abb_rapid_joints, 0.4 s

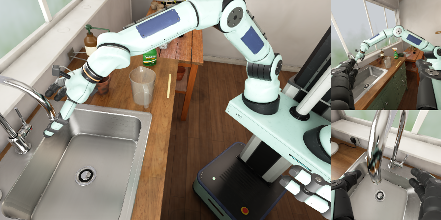R joints -6 43 -24 62 -32 33 108, 891 -453 1135, 68 -29 -68, -39 -92 0, 131, tips 0 -77 177, 15 76 178, -15 76 178. L joints 7 22 -5 93 23 117 -76, 545 121 1299, -10 -99 -7, -98 11 -13, 152, tips 0 92 177, 15 -91 178, -15 -91 178. Torso joints 520. Camera 910 69 1615, -47 -50 -73, -78 62 8
T_ROB_R: MoveAbsJ [-5.9,42.8,-24.3,62.1,-31.6,32.6,107.6], vmax, fine, tool0;
T_ROB_R: g_MoveTo 131.1;
T_ROB_R: Set_thumb [0.0,-77.5,176.7];
T_ROB_R: Set_index [15.2,76.2,178.0];
T_ROB_R: Set_middle [-15.2,76.2,178.0];
T_ROB_L: MoveAbsJ [7.2,22.3,-4.5,93.4,23.0,116.9,-75.7], vmax, fine, tool0;
T_ROB_L: g_MoveTo 152.3;
T_ROB_L: Set_thumb [0.0,92.1,176.5];
T_ROB_L: Set_index [15.2,-90.6,178.0];
T_ROB_L: Set_middle [-15.2,-90.6,178.0];
Set_torso [519.7];

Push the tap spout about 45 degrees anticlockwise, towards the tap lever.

T_ROB_R: MoveAbsJ [-3.7,42.7,-23.0,61.3,-30.8,32.5,105.5], vmax, fine, tool0;
T_ROB_R: g_MoveTo 131.3;
T_ROB_R: Set_index [15.2,76.4,177.9];
T_ROB_R: Set_middle [-15.2,76.4,177.9];
